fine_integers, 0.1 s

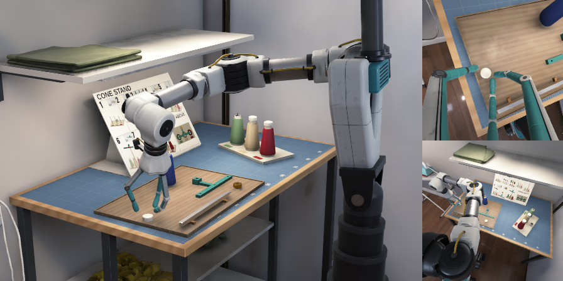R 548 141 47, 21 -29 -93, -80 -60 0, 31, tips 0 -46 200, 8 5 200, -9 5 200. Camera -316 1637 772, 40 -87 -30, -91 -42 0
54804,14137,4716,26277,-13187,4866,3103,0,-4613,19983,834,473,19974,-868,501,19992

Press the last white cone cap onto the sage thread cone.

54833,14129,4506,26370,-13242,4717,2977,0,-4658,19985,784,442,19970,-809,459,19979
